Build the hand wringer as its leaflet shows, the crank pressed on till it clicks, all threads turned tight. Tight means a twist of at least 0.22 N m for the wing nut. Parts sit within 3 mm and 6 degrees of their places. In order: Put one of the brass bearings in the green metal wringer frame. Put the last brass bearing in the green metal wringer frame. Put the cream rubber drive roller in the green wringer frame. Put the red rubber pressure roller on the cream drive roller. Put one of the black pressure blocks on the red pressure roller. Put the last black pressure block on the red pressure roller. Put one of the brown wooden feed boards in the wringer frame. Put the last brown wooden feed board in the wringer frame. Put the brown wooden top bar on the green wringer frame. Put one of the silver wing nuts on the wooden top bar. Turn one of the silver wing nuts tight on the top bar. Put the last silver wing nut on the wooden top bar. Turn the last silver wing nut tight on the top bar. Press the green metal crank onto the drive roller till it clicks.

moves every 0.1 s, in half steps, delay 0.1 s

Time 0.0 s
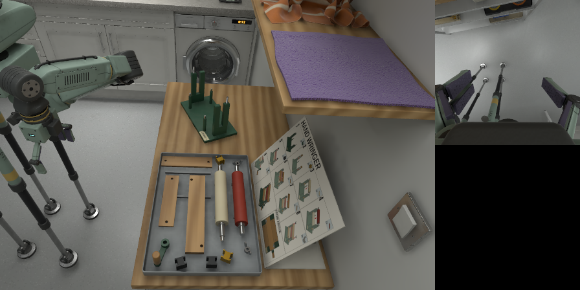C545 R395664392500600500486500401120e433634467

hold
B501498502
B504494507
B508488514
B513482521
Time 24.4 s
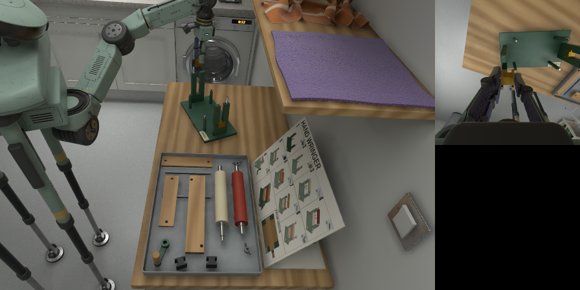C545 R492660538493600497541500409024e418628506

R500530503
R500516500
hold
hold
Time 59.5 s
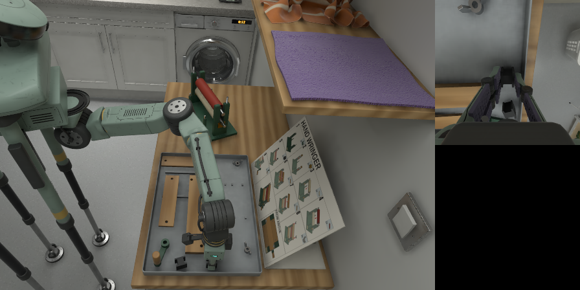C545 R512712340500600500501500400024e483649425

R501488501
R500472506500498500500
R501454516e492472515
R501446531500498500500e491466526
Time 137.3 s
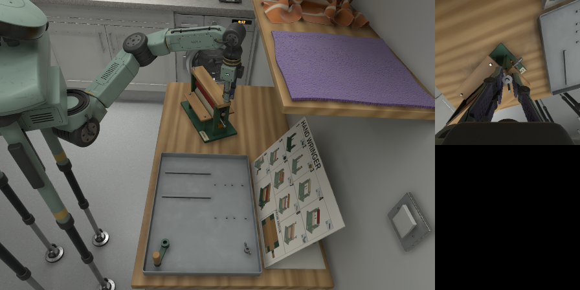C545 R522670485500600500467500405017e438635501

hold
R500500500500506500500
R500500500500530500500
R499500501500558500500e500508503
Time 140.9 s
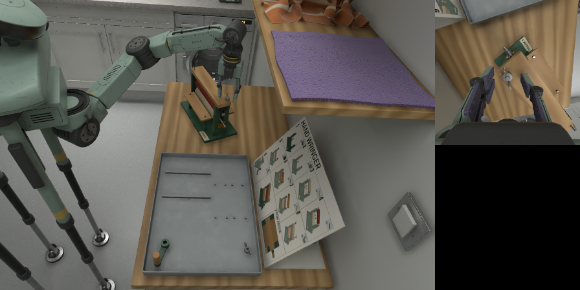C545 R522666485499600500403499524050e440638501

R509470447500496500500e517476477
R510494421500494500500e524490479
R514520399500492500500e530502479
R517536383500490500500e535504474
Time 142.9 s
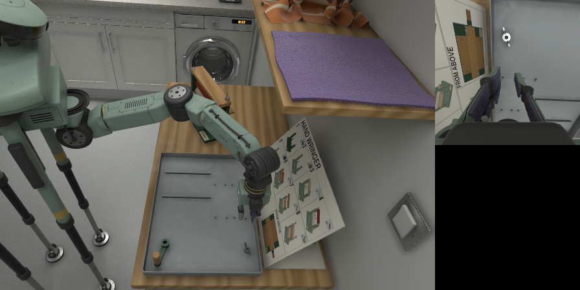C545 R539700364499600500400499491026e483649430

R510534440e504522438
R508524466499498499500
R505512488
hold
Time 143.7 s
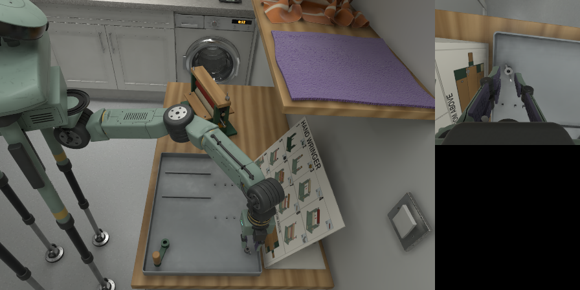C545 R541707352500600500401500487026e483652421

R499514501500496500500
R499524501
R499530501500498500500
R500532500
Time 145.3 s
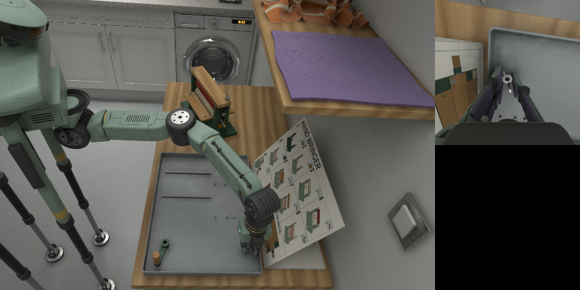C545 R541717352500600500401500485017e484658422

hold
hold
hold
R500486500
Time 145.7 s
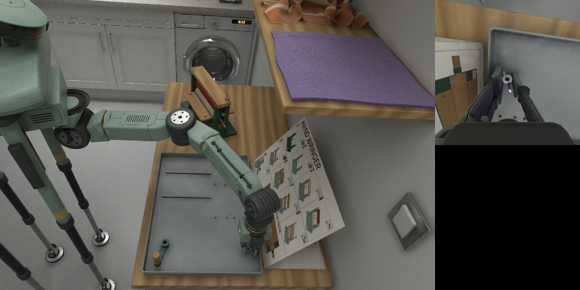C545 R541717352500600500401500485016e484658422

R499470501500498500500e496476501
R495452510500494500500
R493442522500488500500
R487448546500474500500
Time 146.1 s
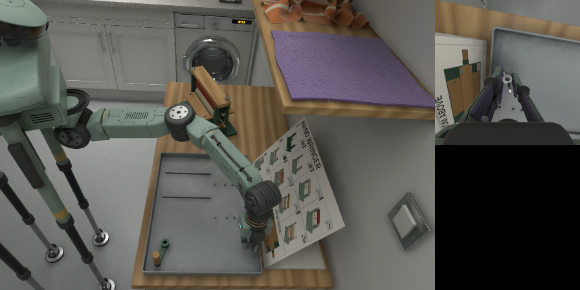C545 R540709353500600500402500482016e484653423

R481458568500462500500
R475464586499454501500e486466593
R472464598500448503500e477462598
R470466599500446503500e472466595
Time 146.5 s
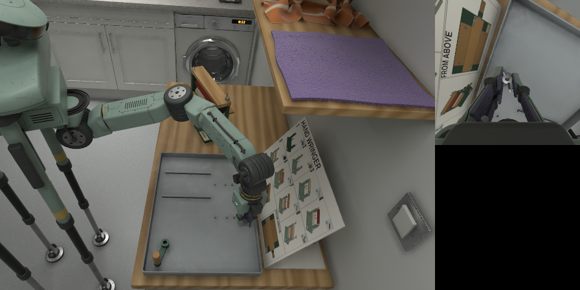C545 R535699372501600500414501449016e480644444

R469468600500444503500e466466592
R470468599500444503500e461468586
R470468599501444501500e461482583
R472466600501444501500e461496583
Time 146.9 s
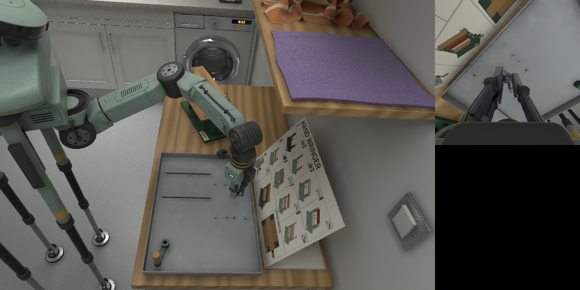C545 R528691393501600500442500418016e472638464

R472468600500444503500e454492578
R470468602500444503500e445480573
R470466602500444503500
R472466598500446503500e448500565
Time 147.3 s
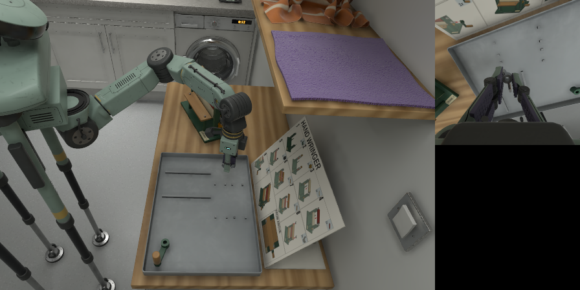C545 R522685412501600500476500403016e463636477

R470468599501444501500e445504562
R472470598501446501500e439490555
R472466600501446501500e432480547
R472466598500446503500e432478542
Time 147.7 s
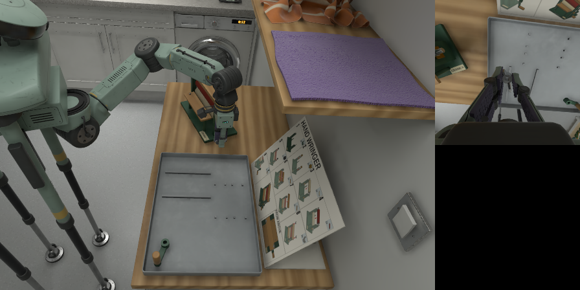C545 R515677437501600500523500403016e446633494

R472468598499446501500e431478537
R470468599500444500500e430480533
R470468599501446501500e432480526
R472468598501446501500e443498527
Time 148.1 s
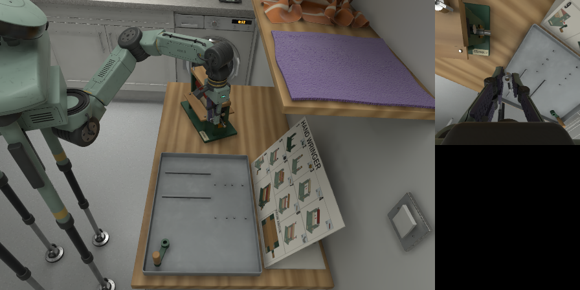C545 R509671456501600499556499417016e435630500

R472470598501446501500e452510527
R472476600500446500500
R470482599500444500500
R470486602501442501500
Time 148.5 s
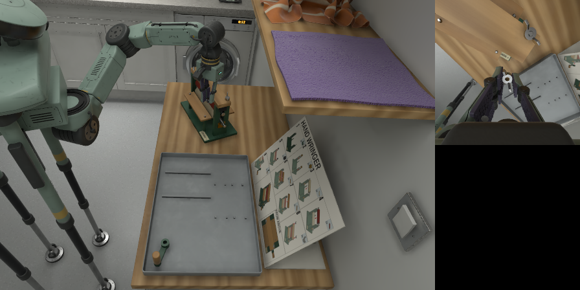C545 R502664481501600499588499453016e419630507

R472492600501446501500e452488506
R470494602501444501500e453488504
R469494600500444500500e459492505
R470492602501444499500e463494504
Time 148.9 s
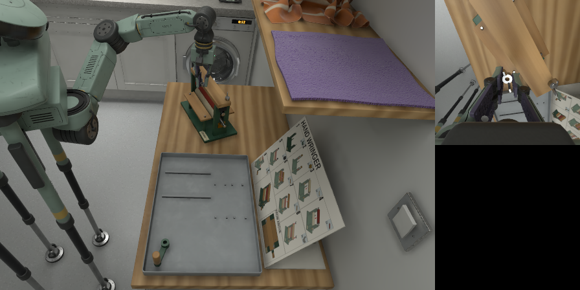C545 R495663503500600499600500493016e409628508

R470494605503444500500e472494501
R470494599501444501500e480494499
R470494599500444500500e486496499
R474502588500452500500e490500501
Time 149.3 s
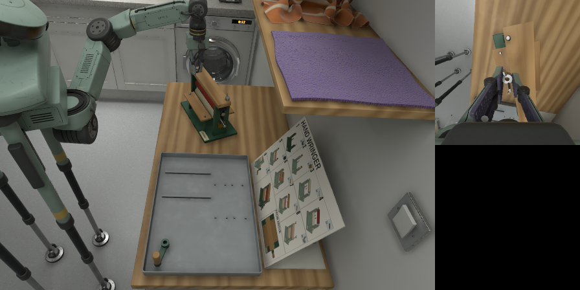C545 R489661522500600499595500531016e405627508

R479508572503460500500
R488512543503474500500
R494512524501486501500
R498508510
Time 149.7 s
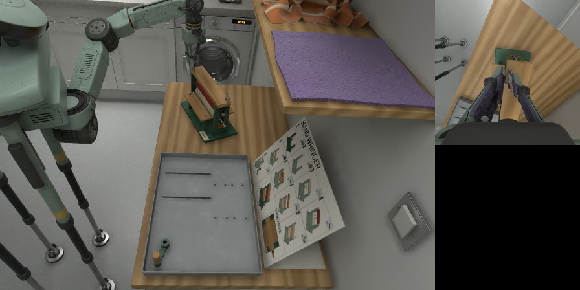C545 R485663536500600500583500555016e403628509

hold
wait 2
R500500500
R501502499
R503506500
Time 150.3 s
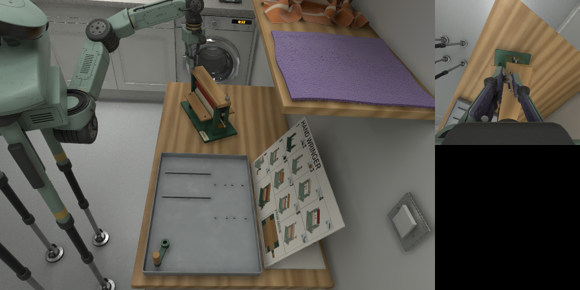C545 R485664537500600500583500555016e403629509

R503508500
R503510500
R500510500500500497500
R500510500
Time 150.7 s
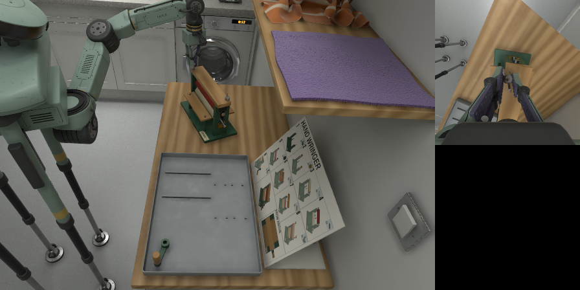C545 R486665537500600500583500555016e404629509

R500508500500500500500
R500508500
R500508500
R499508501
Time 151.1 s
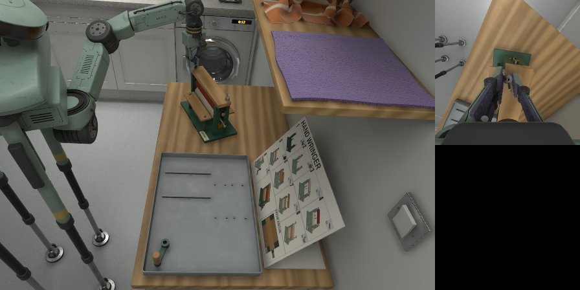C545 R486668537500600500583500555016e403631510

hold
hold
R499504499500528500500
R499504499500560500500e498510504
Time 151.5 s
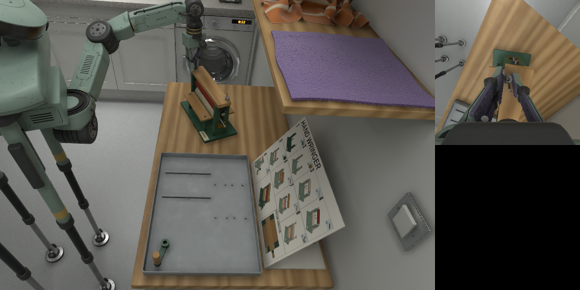C545 R486668537500600500585500553016e403631510

R499504499500590500500
R497504500500608500500e500518508
R497504500500616500500
R497504500500616500500e502520509
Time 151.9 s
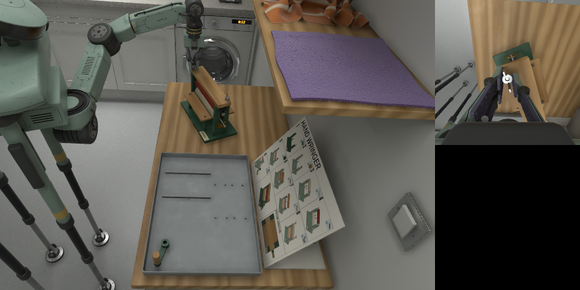C545 R486668537500600500600500496016e403634511

R499502499500620500500
R499502499500620500500e504518507
R497502500500620500500
R497502500500618500500e503516506
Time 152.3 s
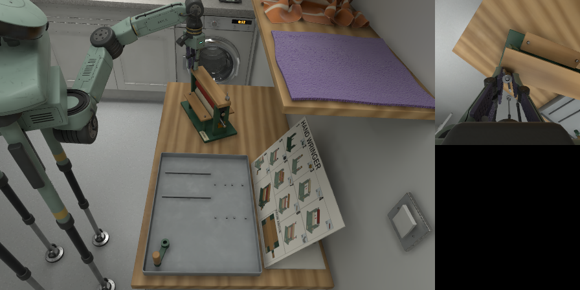C545 R486668537500600500551500414016e404639513

R497500500500616500500e497502500
R497500500500616500500e495492497
R499500501501618499500
R499500501501610499500e500508503
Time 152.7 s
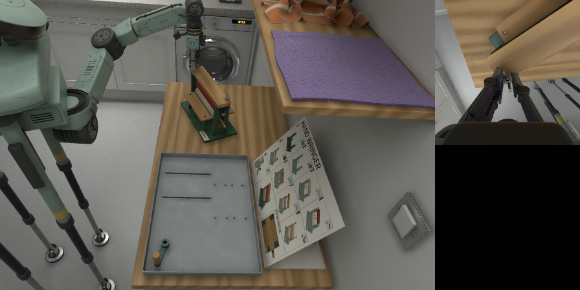C545 R486668537500600500466500406016e405640514

R499500501500566500500
R499500501500522500500
hold
hold
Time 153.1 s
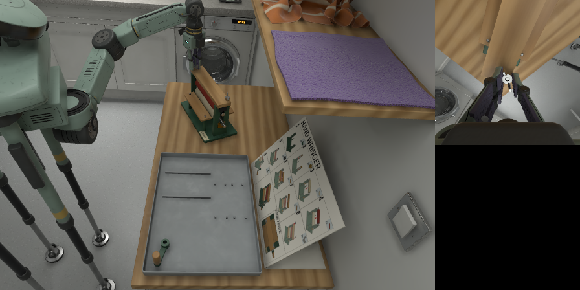C545 R486668537500600500432500427016e405640514

R500500500500500500534
hold
hold
hold
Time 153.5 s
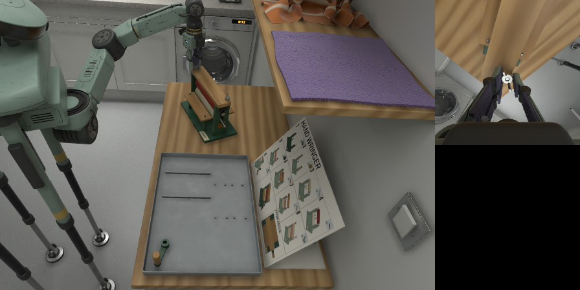C545 R486668537500600500431500427022e405640514

hold
hold
hold
hold
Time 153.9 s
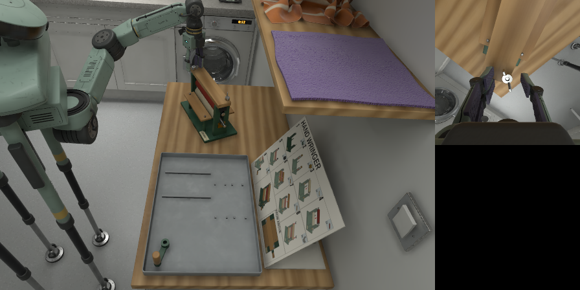C545 R486668537500600500432500427050e405640514

R497498503
R491490514
R490482531
R516486550
R542496559
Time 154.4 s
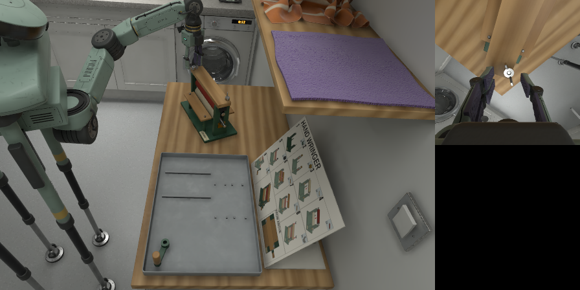C545 R484666540500600500432500427050e405639513

R548500535
R535494503
R517472474e506478489
R504458453
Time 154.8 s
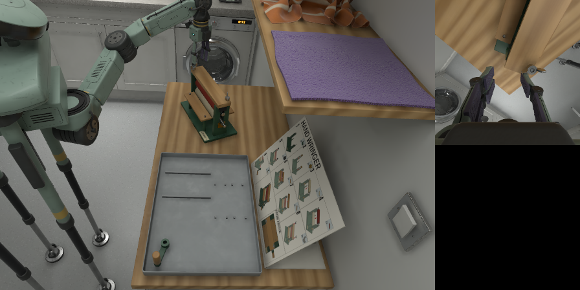C545 R493664547499600499432499427050e418637510

R497492446501500499500
R490536458
R469538498
R456514531
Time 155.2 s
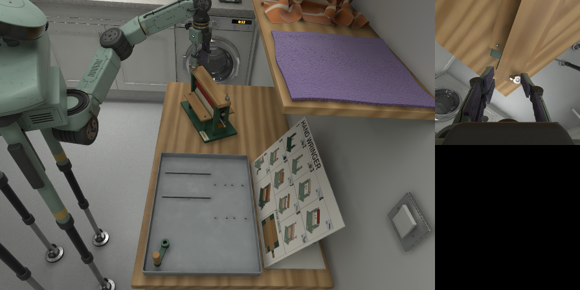C545 R491665537500600501431500427050e410639513

R483500550
R519500558e546494488
R538500533
R531494505
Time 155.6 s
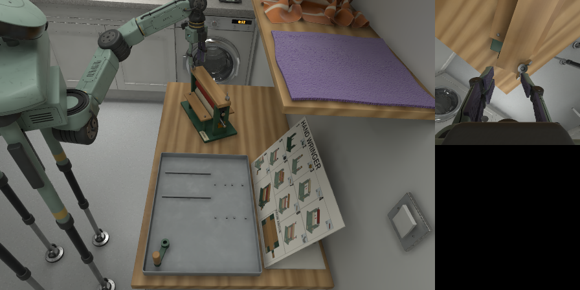C545 R489665546500600499431499427051e413639512

R516472473
R504460453
R496492447
R488536460e458516516
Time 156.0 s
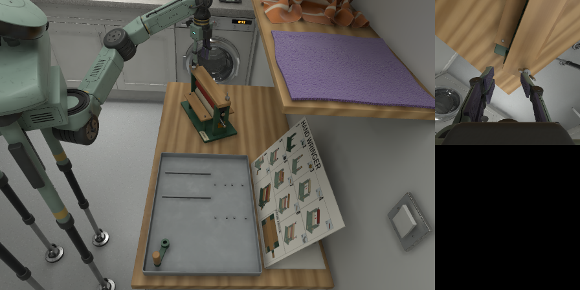C545 R493661542500600500431500427050e417636510

R470538497e452516516
R457516530e461510511
R483502553e506502500
R519500558
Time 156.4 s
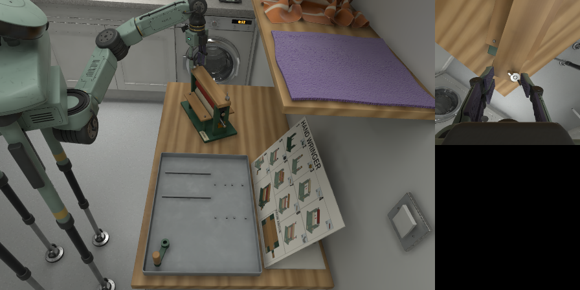C545 R487666542500600500432500427050e409639513

R536498532
R530494503
R516472473
R504460453
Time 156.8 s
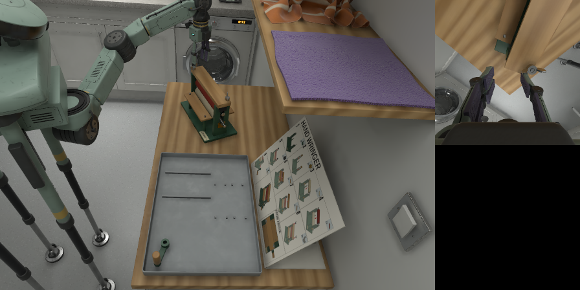C545 R492665547500600499432499427050e417639511

R497492446
R488536460e458516516
R470538497e452516516
R456514531e464508511
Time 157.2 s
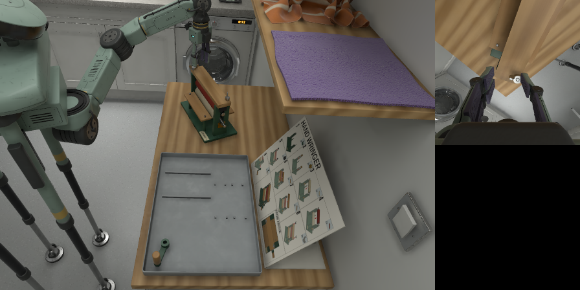C545 R492664538500600501431501427050e412638512

R482500551e506502500
R521500556e546498488
R536500532
R531494505
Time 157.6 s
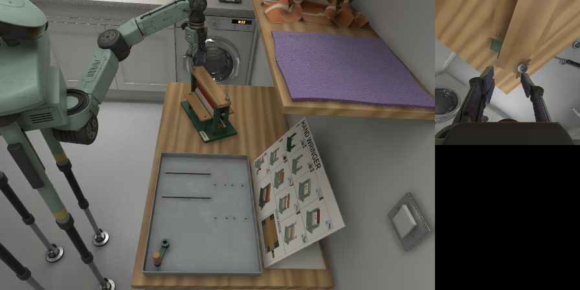C545 R489666546500600499431499427051e413639512

R517472474
R505454458
R501464465
hold
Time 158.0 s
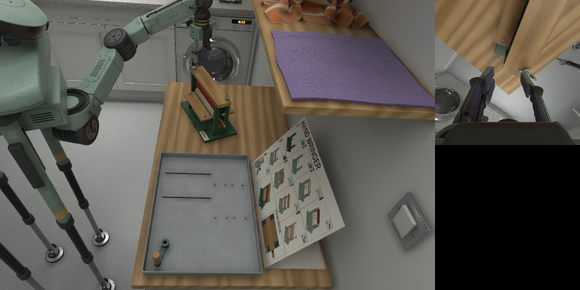C545 R493660543500600500431500427050e417636510

hold
hold
R497526481
R490548468e461524519
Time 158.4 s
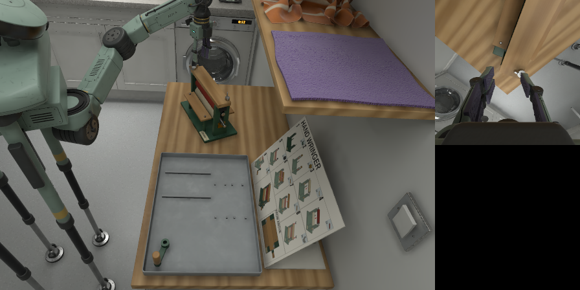C545 R493659541500600500432500427050e417636510

R469536495e452516516
R456512531e460506509
R483500553
R518500556
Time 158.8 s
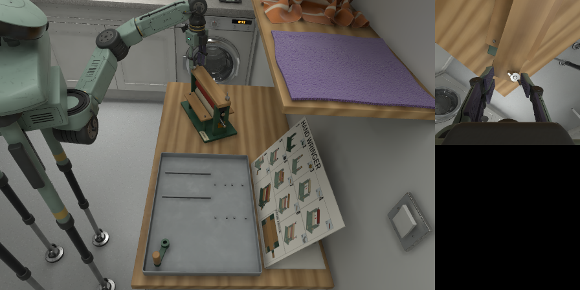C545 R487666540500600500431500427050e408639513

R537498529
R531492510
R517472477
R504460453
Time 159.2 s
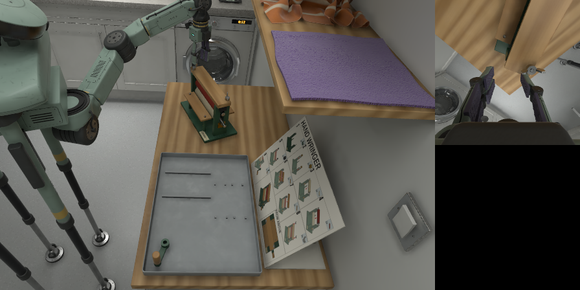C545 R492665547500600499432499427050e418639511

R497492446
R490534458e460514515
R469538495e452514516
R456514531
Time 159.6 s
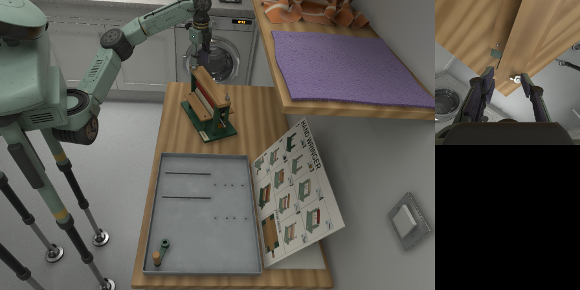C545 R491665538500600501431500427050e410639513

R482500551
R518500556
R536500532
R531494507
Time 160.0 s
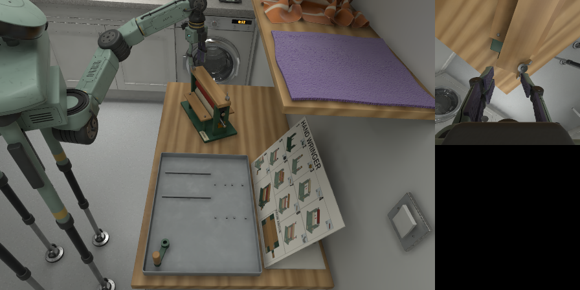C545 R489666546500600499431499427052e413640512

R517472474
R504458453e493476493
R496492447e471492504
R488536460e458518516
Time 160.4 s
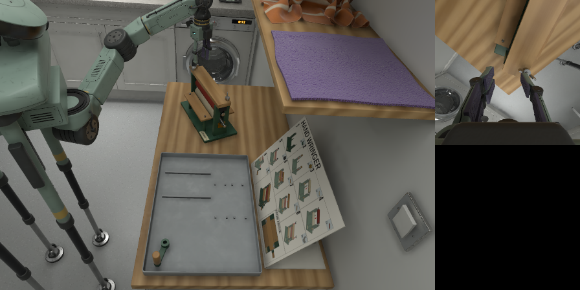C545 R493661542500600500431500427050e417637510

R469536498e457520517
R456514531e462510512
R482500551e503502500
R520502555e547498490
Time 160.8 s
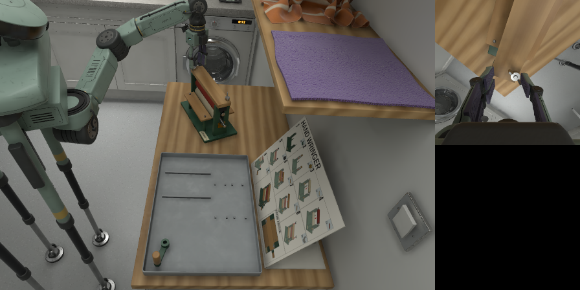C545 R486666542500600500432500427050e409639513

R538500530
R531494507
R517472474
R500456455501492499500e488472492
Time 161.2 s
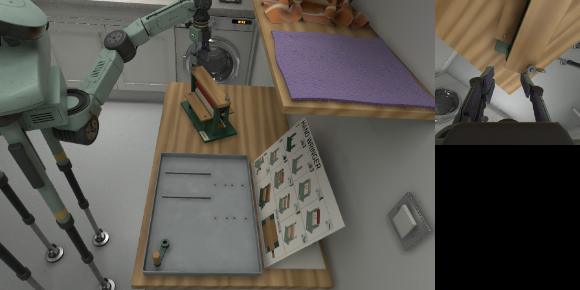C545 R492665547500600499432499427050e418638510

R474472450501454499500e449462497
R451502458500412500500e420472504
R459526475497390500500e437490508
R484536491497390500500e467500505
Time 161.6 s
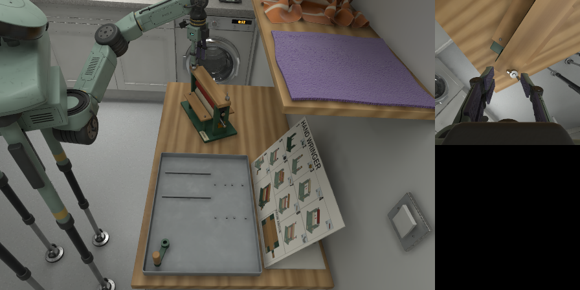C545 R488660538500600501459501409050e408633510

R500540497497428500500e486506505
R500536500499474501500
R497522500
R499510499
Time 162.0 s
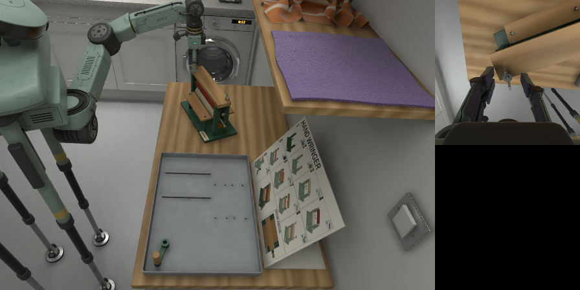C545 R486668537500600500512500401050e403634511

hold
hold
R501500501500500500460
R501500501500500500460
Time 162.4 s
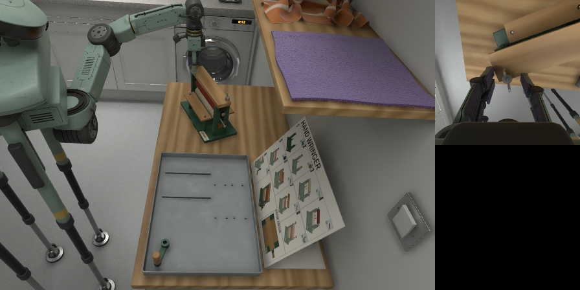C545 R486670537500600500512500401050e403634512

R500500500500500500460
R499500499500500500460
R500500500500500500460
hold
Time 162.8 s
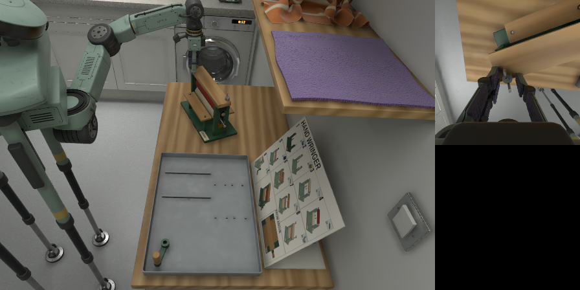C545 R486669536500600500512500401027e403634512

R500500500
hold
hold
hold
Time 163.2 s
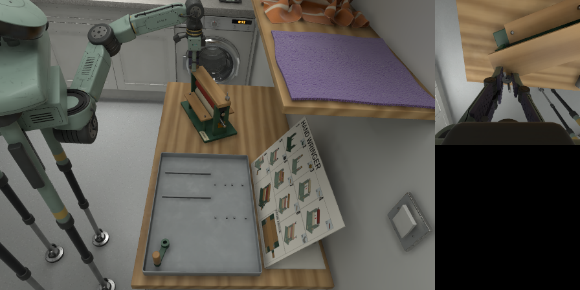C545 R486669536500600500512500401016e403634512

R499500501500504500500
R499500501500526500500
R499500501500556500500
R500500500500584500500e501512504
